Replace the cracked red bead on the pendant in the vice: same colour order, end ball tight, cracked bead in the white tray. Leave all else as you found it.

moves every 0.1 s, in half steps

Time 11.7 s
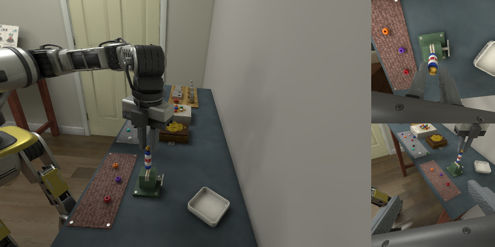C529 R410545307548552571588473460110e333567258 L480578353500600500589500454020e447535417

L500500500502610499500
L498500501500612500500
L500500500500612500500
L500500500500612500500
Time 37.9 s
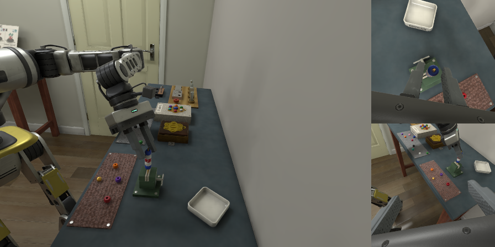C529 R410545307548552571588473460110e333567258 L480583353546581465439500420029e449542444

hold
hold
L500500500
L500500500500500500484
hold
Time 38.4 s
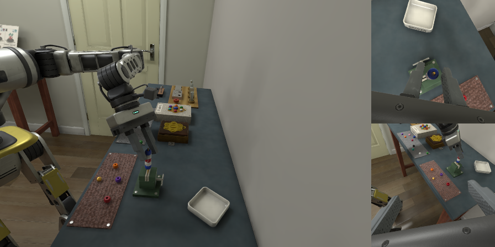C529 R410545307548552571588473460110e333567258 L481583352546581465440500420029e449543443

hold
hold
hold
L500492500500500500496
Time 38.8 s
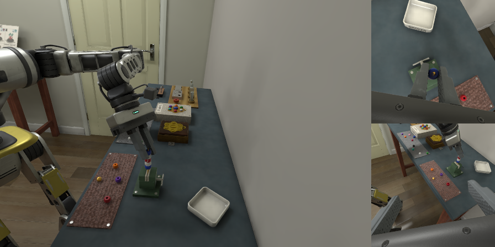C529 R410545307548552571588473460110e333567258 L481583352546581465440500420016e449543443

L500480500
L500466500
L500460500
L500464500
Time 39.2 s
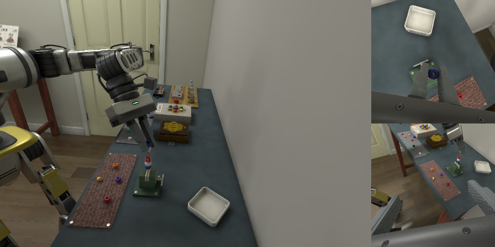C529 R410545307548552571588473460110e333567258 L481576352546581465440500420016e449540443

L500474503
L492486509
L483498521500498500500
L467514539
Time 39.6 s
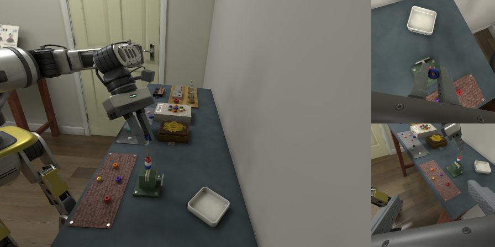C529 R410545307548552571588473460110e333567258 L478574355547581465440500420016e448539445

L453530554500496500500
L447550562500496500500
L445568563500496500500e484524561
L448578561501496502500
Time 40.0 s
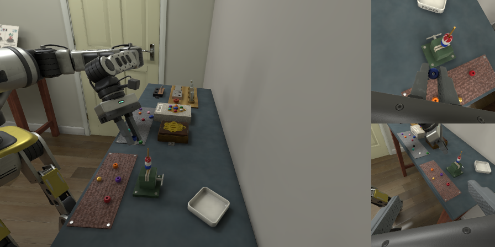C529 R410545307548552571588474460110e333567258 L467585368548581466443500418016e445543458

L453584554501496502500
L465586543
L475580530500498500500
L487560515500498500500
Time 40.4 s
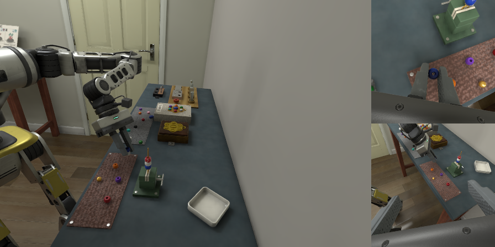C529 R410545307548552571588473460110e333567258 L460603377548581467444500417016e442551466

L495538504500498500500
L500518500
hold
hold
L500504500
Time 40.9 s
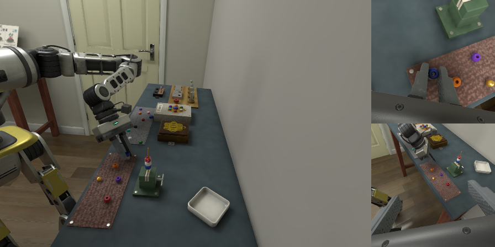C529 R410545307548552571588473460110e333567258 L460606377549581468445500417016e442554466

L500510500e502496499
L500514500
L500510500500500500513
hold
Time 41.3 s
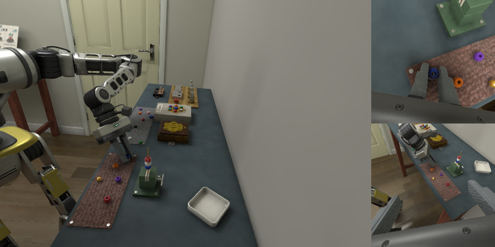C529 R410545307548552571588473460110e333567258 L460608377549581468445500417016e442554466

L500502500
hold
hold
hold
L500488500
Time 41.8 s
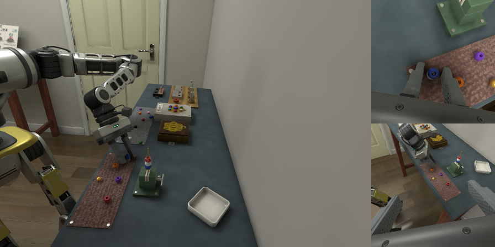C529 R410545307548552571588473460110e333567258 L460609377549581468445500417029e442554466

L500472497
L507450489498502497500
L517432476494504492500
L532426457494504489500
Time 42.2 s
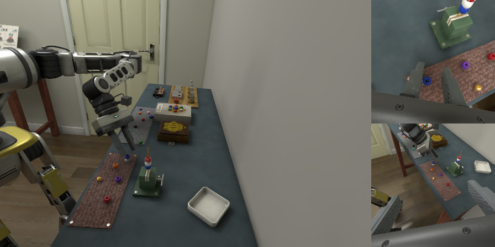C529 R410545307548552571588473460110e333567258 L462597373551578465443500418029e442550465

L545430437494504489500
L552436427493506491500e520470444
L555444427493506491500
L555470440493504491500
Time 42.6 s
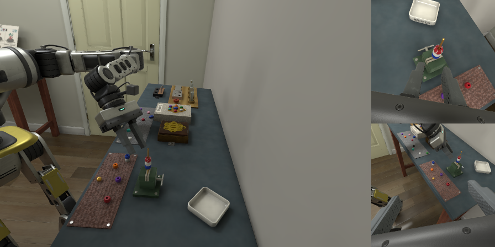C529 R409545307548552571588473460110e333567258 L473584358555573459440500420029e447545454

L550498453494502492500
L538512470
L525512483
L514506492
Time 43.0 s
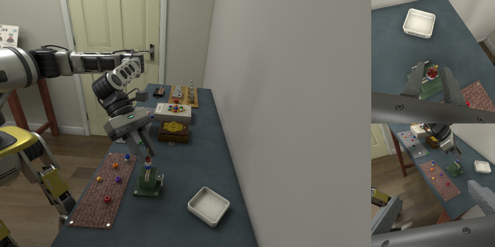C529 R410545307548552571588473460110e333567258 L481586353556571457440500420029e448547448

hold
hold
hold
L498500501500500500483
hold
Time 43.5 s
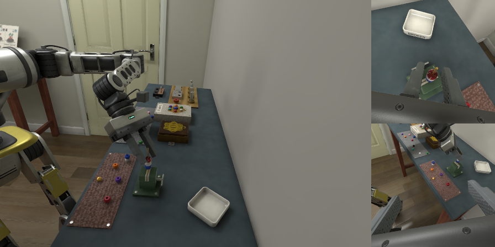C529 R410545307548552571588473460110e333567258 L481586352556571457440500420020e448547448

L500500500
hold
L500496500
L499490498
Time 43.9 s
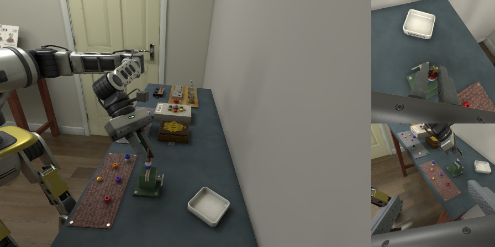C529 R410545307548552571588473460110e333567258 L481585352556571457440500420016e448547448

L500478500
L500466500
L500460500
L500460500
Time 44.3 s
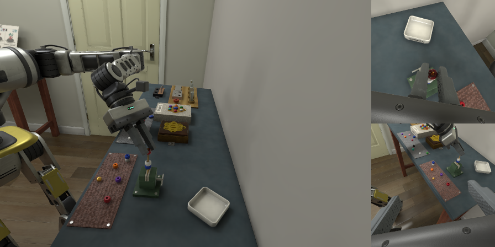C529 R410545307548552571588473460110e333567258 L481578352556571457440500420016e448544448

L500464500
L500472500
L506484498
L514494495500502500500e500494497
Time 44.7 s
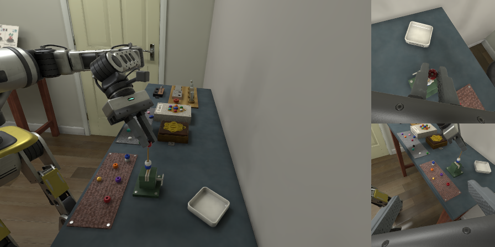C529 R410545307548552571588473460110e333567258 L482573352556571457440500420016e448541448

L530498489500504500500e501494492
L549498482500504500500
L567500476500506500500
L579504469500508500500
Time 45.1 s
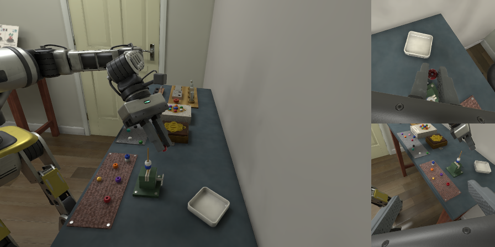C529 R410545307548552571588473460110e333567258 L491573348555571456437500422016e449541444

L588514467499510498500
L588524467499510498500
L583538470499510498500
L576550471499510498500
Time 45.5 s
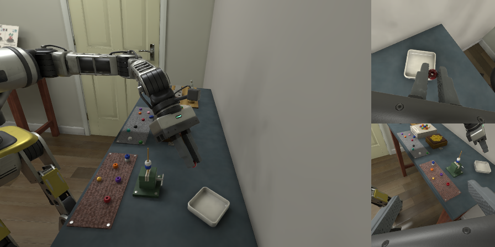C529 R410545307548552571588473460110e333567258 L512579341551571451431500428016e450546433

L569564474500510500500
L560574476500508500500
L545578483499508498500
L527574489500508497500
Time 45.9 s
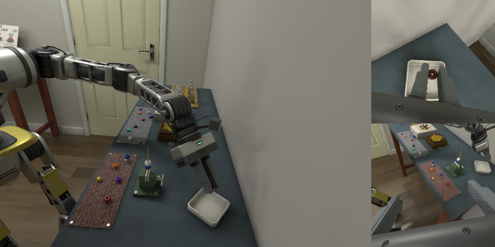C529 R410545307548552571588473460110e333567258 L522593337548571448427499432016e449554420

L514560495
L505540496500502500500
L502522499500502500500
hold
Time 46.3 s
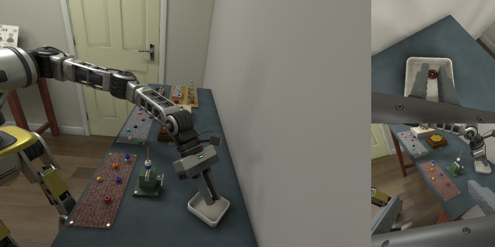C529 R410545307548552571588473460110e333567258 L524602336547571447425500434016e448559416

L500502500
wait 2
L500508500
L498516501
L498522501
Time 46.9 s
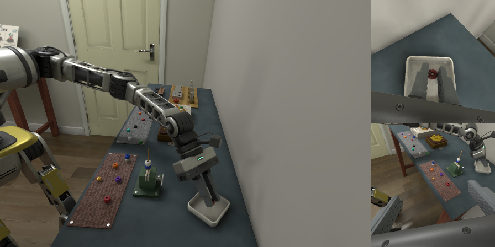C529 R410545307548552571588473460110e333567258 L524604336547570447425500434016e447560416

L500524500
L500520500
L500514500500500500511
hold
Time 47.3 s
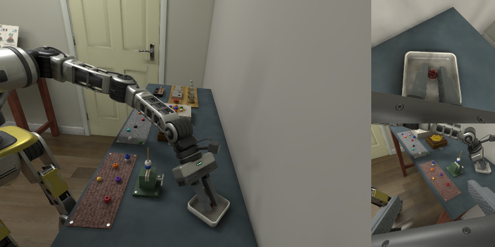C529 R410545307548552571588473460110e333567258 L524608336547571447425500434027e447562416

hold
hold
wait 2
L500488500
L500472500
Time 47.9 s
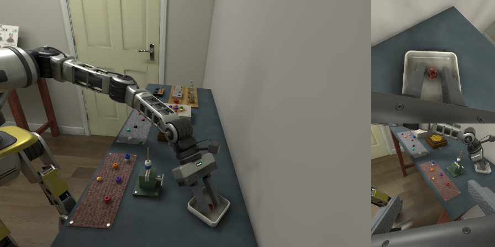C529 R410545307548552571588473460110e333567258 L524608336547571447425500434027e447562416

L500446500
L499424498
L492406496501500502500
L482400494501500502503
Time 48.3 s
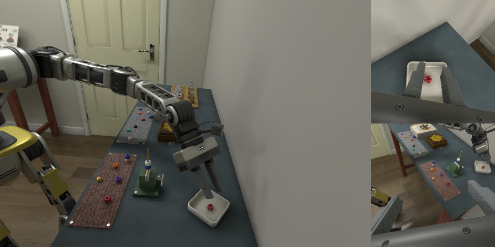C529 R410545307548552571588473460110e333567258 L523593336546571447425500434027e448554417

L462406487501500502500
L441420480
L421446473501502502500
L404470468501502502500
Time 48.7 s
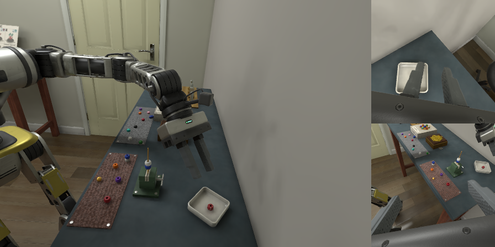C529 R410545307548552571588473460110e333567258 L511575332546572447424500435030e449545422

L398492473502500503500e500476520
L394506481
L395520493
L397534501501502502500
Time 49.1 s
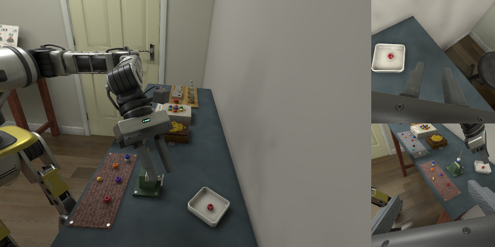C529 R409545307548552571588473460110e333567258 L489576328545573448425500434030e449542427

L402546511
L405556518502502503500
L414564526
L421566529e502526522
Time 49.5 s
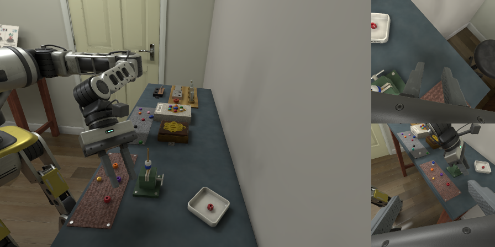C529 R410545307548552571588473460110e333567258 L469587331544574449424500435030e450546432

L432568527501500502500e501526514
L447564523e499530508
L470550513e501522507
L486534505501500502500e500514500
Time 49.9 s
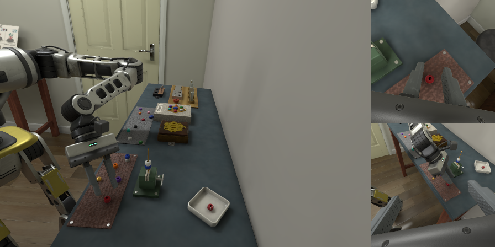C529 R410545307548552571588473460110e333567258 L458600336544574449424500435030e450551434

L496516501e500506500
Le500502500
hold
hold
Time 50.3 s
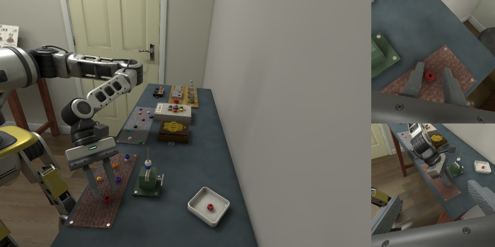C529 R410545307548552571588473460110e333567258 L457602336543574449424500435030e450552434

L502506499
L503512500
L501522502
L501526502
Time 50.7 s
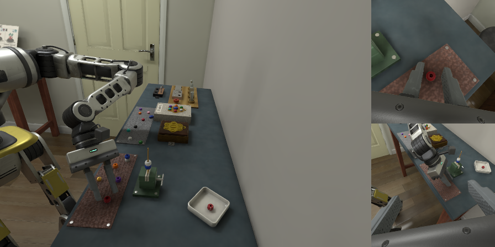C529 R410545307548552571588473460110e333567258 L457605336543574449424500435030e450554434

L500522500
L500514500
L500506500
hold
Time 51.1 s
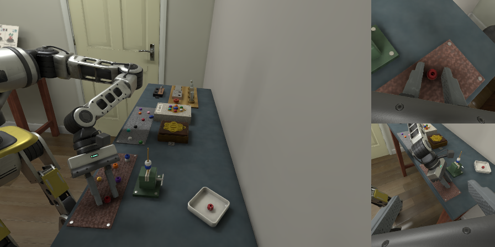C529 R410545307548552571588473460110e333567258 L457608337543574449424500435030e450556434

hold
L500500500500500500483
hold
hold
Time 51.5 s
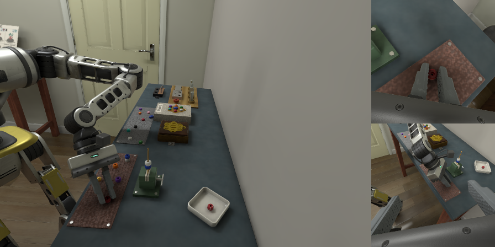C529 R410545307548552571588473460110e333567258 L457608337543574449424500435016e450556434

hold
hold
L500500500500500500496
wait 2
L500490500
L500478500
L504458502500496500500
L509440505500492500500
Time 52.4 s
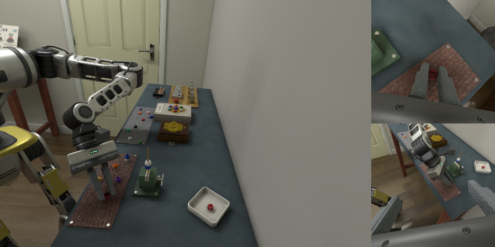C529 R410545307548552571588473460110e333567258 L457605337544574449424500435016e450554434

L521426514500490500500
L532418521500490500500e499452521
L539416528500488500500e497450525
L543416530500488500500
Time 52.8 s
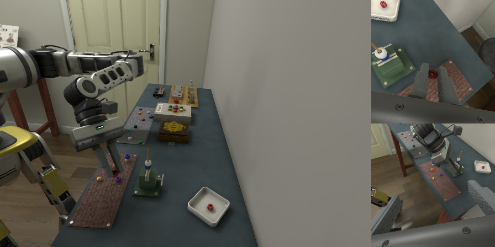C529 R410545307548552571588473460110e333567258 L463589340547574452429500429016e450544438

L549422530500488500500
L553434535500488500500
L557460537500488500500
L555484535500490500500
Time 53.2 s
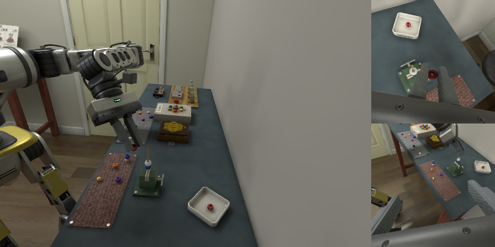C529 R409545307548552571588473460110e333567258 L475573348551574457436500423016e448539444

L541502526500492500500
L525506516
L511504507502498499500
hold
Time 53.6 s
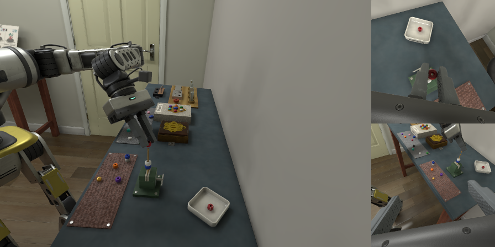C529 R410545307548552571588473460110e333567258 L481573352553575460440500420016e448540446

L500500500
hold
L500502500
L500506500
L500510500
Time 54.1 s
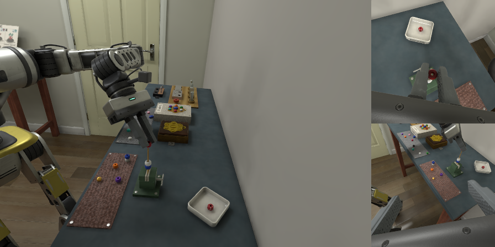C529 R410545307548552571588473460110e333567258 L481574352553574460440500420016e448540446

L500512500
L499514498
L499522498
L500532500
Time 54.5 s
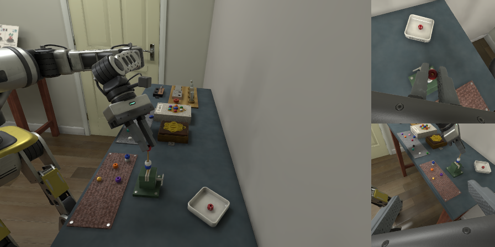C529 R410545307548552571588473460110e333567258 L481577352553574460440500420016e448542446

L500538500e501512504
L500538500e501512504
L500530500e501512504
L500520500500500500513e500508500
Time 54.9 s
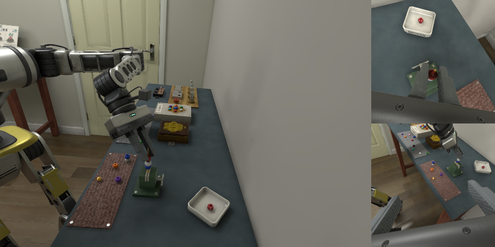C529 R410545307548552571588473460110e332566258 L481585352553574460440500420016e449544447

hold
hold
L500498500
hold
hold
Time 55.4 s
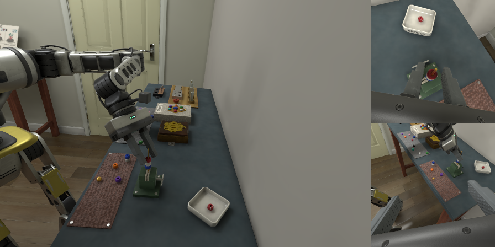C529 R410545307548552571588473460110e333567258 L481586352553574460439500420029e448545446

L494498505
L484494512
L470490526500498503500
L457492539501498504500
